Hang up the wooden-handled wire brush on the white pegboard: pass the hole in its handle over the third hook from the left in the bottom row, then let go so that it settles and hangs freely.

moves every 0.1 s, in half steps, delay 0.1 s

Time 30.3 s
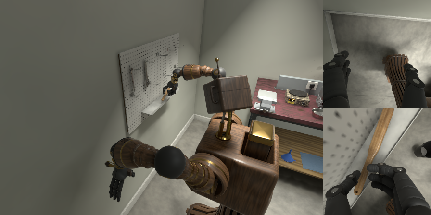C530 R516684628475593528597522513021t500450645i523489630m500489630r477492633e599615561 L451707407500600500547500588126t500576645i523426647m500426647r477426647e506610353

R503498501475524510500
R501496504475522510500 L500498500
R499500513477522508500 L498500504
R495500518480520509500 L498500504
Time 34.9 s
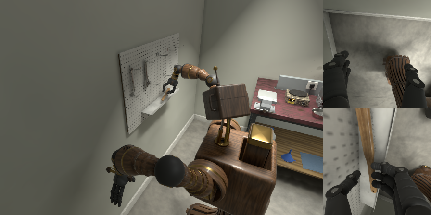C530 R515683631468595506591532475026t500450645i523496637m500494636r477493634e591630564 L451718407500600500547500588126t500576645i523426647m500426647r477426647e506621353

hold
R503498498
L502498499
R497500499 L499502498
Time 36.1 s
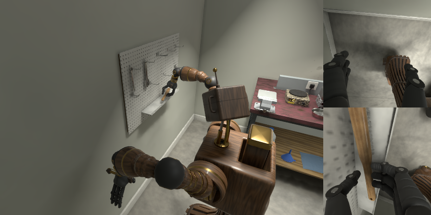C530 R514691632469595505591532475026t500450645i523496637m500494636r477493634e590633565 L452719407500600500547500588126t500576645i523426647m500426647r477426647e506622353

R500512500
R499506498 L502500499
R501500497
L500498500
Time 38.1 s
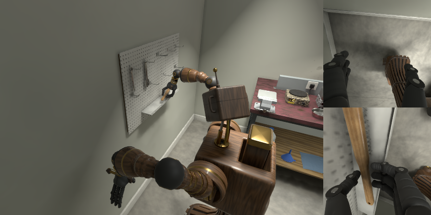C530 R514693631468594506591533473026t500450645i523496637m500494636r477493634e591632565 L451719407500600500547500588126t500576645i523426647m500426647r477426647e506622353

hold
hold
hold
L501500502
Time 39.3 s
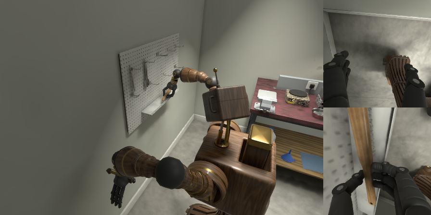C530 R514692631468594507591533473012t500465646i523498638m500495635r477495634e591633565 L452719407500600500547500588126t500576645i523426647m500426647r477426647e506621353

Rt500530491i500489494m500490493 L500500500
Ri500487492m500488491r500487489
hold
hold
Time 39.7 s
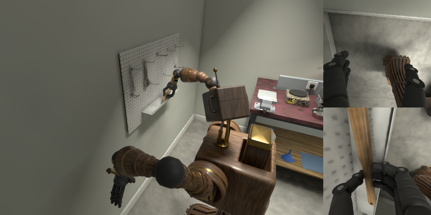C530 R514693631468594507591533473012t500465646i523497637m500495634r477495634e591633565 L451719407500600500547500588126t500576645i523426647m500426647r477426647e506621354

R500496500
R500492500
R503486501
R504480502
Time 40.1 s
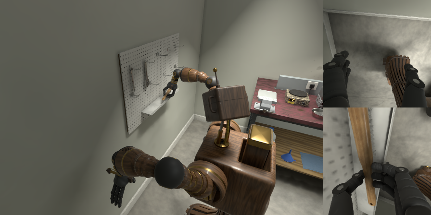C530 R515691632468595506591532473011t500465646i523496637m500494634r477494633e591632565 L452719407500600500547500588126t500576645i523426647m500426647r477426647e506622353

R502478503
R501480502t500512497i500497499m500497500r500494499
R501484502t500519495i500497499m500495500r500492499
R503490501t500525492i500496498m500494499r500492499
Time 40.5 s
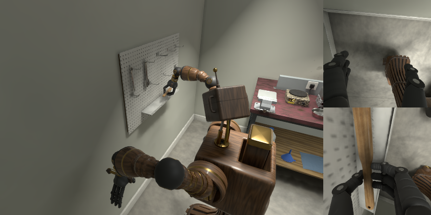C530 R515687632468595506591533473013t500464646i523496637m500494635r477493634e591632564 L451719407500600500547500588126t500576645i523426647m500426647r477426647e506622353

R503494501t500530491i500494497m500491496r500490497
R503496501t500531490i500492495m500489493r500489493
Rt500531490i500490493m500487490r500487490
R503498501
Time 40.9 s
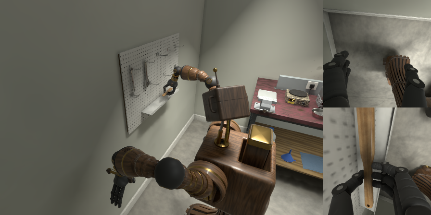C530 R515687632468595506591532473012t500464646i523497638m500494635r477492634e591632565 L451719407500600500547500588126t500576645i523426647m500426647r477426647e506622353

hold
hold
hold
R501498497
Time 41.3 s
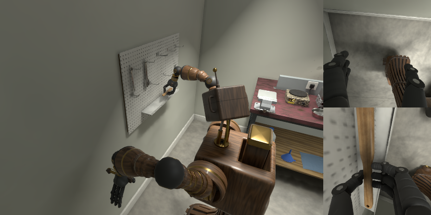C530 R515687633468595506591532473012t500464646i523496637m500494635r477492634e591632565 L451719407500600500547500588126t500576645i523426647m500426647r477426647e506622353

R503496498 L502498499
R503494501
R503492505
R505488504
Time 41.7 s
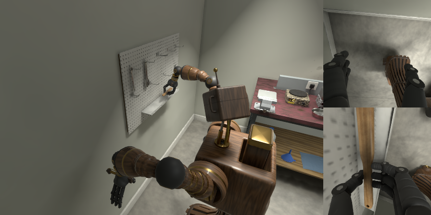C530 R515686633468595506591532473012t500464646i523496637m500494635r477492634e591632564 L451719407500600500547500588126t500576645i523426647m500426647r477426647e506621353

R504486499
R503488498
R502492499
hold
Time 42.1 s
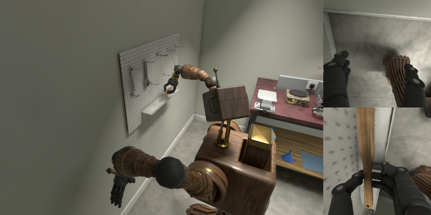C530 R516684633468595506591533473012t500464646i523496637m500494635r477492634e591632564 L451719407500600500547500588126t500576645i523426647m500426647r477426647e506622353

R500498500
hold
R502496499
L502498499
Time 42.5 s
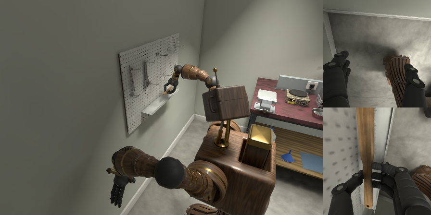C530 R517684633468594506590533473012t500464646i523496637m500494635r477492634e591632564 L452719407500600500547500588126t500576645i523426647m500426647r477426647e506622353

hold
R497500499 L499500498
hold
hold
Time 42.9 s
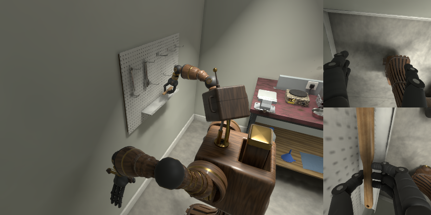C530 R516684633468595506591532473012t500464646i523496637m500494635r477492634e590632564 L452719407500600500547500588126t500576645i523426647m500426647r477426647e506622353

hold
hold
R507498503 L499500503
hold
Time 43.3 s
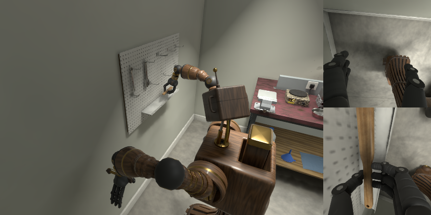C530 R516684633468595506591532473012t500464646i523496637m500494635r477492634e591632564 L451719407500600500547500588126t500576645i523426647m500426647r477426647e506622353

hold
hold
hold
R504494499
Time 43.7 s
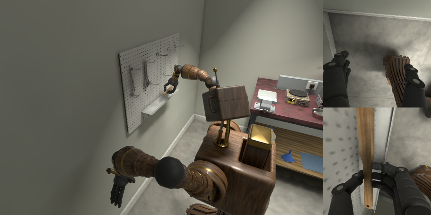C530 R516684633468595506591532473012t500464646i523496637m500494635r477492634e591632564 L451719407500600500547500588126t500576645i523426647m500426647r477426647e506622353

R507490500 L503498498
R513482501501502504500 L503498498
R517478503499504506500
R526478507498506508500
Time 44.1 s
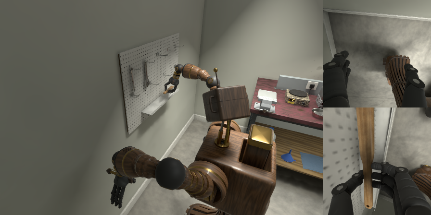C530 R518681633466594506589534471012t500464646i523496637m500494635r477492634e593631564 L452719406500600500547500588126t500576645i523426647m500426647r477426647e506621353

R532474508498508511500
R539468505497512514500
R544468504497516514500
R540472502496520512500
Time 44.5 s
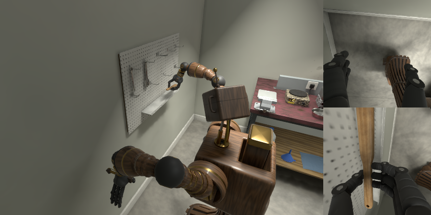C530 R526675635457590508582542462012t500464646i523496637m500494635r477492634e606631565 L451719407500600500547500588126t500576645i523426647m500426647r477426647e506621353

R537476501496522512500
R529478500498524511500
R525480498498526508500
R521480498497528507500
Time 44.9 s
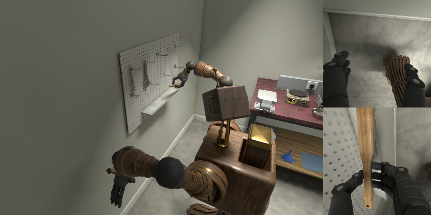C530 R533670635452586514570548447012t500464646i523496637m500494635r477492634e618632564 L452719407500600500547500588126t500576645i523426647m500426647r477426647e506622353

R517480500499528506500
R516480502501528504500
R514476503502528506500
R514472503502526506500
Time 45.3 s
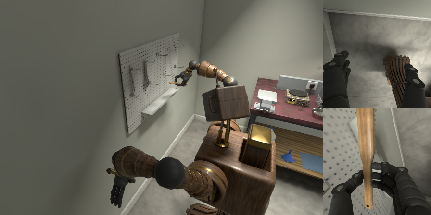C530 R537665636452584524554551433012t500464646i523496637m500494635r477492634e625632563 L451719407500600500547500588126t500576645i523426647m500426647r477426647e506622353

R515470504502526503500
R516464506502528503500
R518458505499528506500
R516458506495528503500
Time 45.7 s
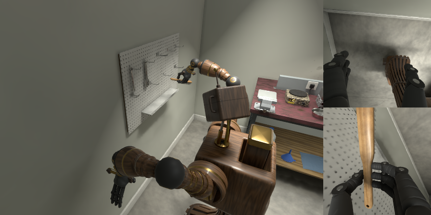C530 R541658638455582534537552423012t500464646i523496637m500494635r477492634e627630560 L452719407500600500547500588126t500576645i523426647m500426647r477426647e506622353

R516462506492526503500
R513472505492526503500
R512482507494528502500
R509492506493528500500
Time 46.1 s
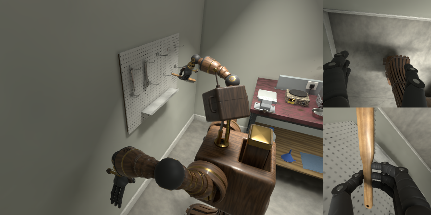C530 R544652639461584538518548414012t500464646i523496637m500494635r477492634e624626557 L452719407500600500547500588126t500576645i523426647m500426647r477426647e506622353

R504496507496526501500
R503500508497526499500
R502502506499524498500 L501498502
R499502506500520500500
